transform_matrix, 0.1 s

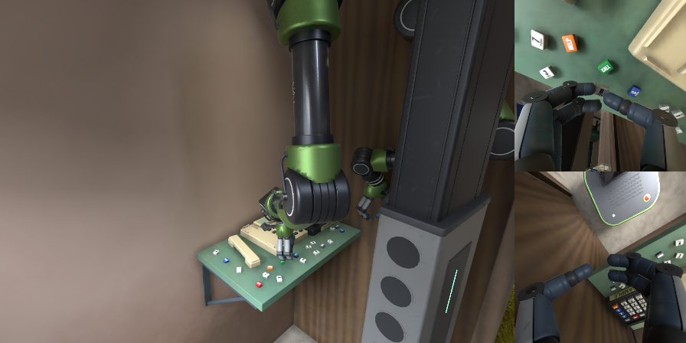R 153 -254 929, 0 0 -100, 36 93 0, 18, tips 0 -18 130, 12 17 131, -12 17 130. L 261 59 833, -17 -5 -98, 53 -85 -5, 5, tips 0 13 128, 12 -14 131, -12 -5 129. Base. Camera -318 615 1392, 77 -56 -30, -59 -81 0
right matrix: -0.933 0.360 -0.003 0.153 0.360 0.933 0.000 -0.254 0.003 -0.001 -1.000 0.929; gripper: 0.018; thumb: 0.000 -0.018 0.130; index: 0.012 0.017 0.131; middle: -0.012 0.017 0.130
left matrix: 0.831 0.531 -0.166 0.261 0.531 -0.846 -0.048 0.059 -0.166 -0.048 -0.985 0.833; gripper: 0.005; thumb: 0.000 0.013 0.128; index: 0.012 -0.014 0.131; middle: -0.012 -0.005 0.129
base: 0.000 0.000 0.000

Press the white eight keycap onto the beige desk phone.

right matrix: -0.933 0.360 -0.003 0.153 0.360 0.933 0.000 -0.255 0.003 -0.001 -1.000 0.928; thumb: 0.000 -0.019 0.130; middle: -0.012 0.017 0.131
left matrix: 0.864 0.473 -0.169 0.307 0.474 -0.880 -0.037 0.018 -0.166 -0.048 -0.985 0.868; gripper: 0.000; thumb: 0.000 0.009 0.126; index: 0.012 -0.008 0.128; middle: -0.012 -0.004 0.128
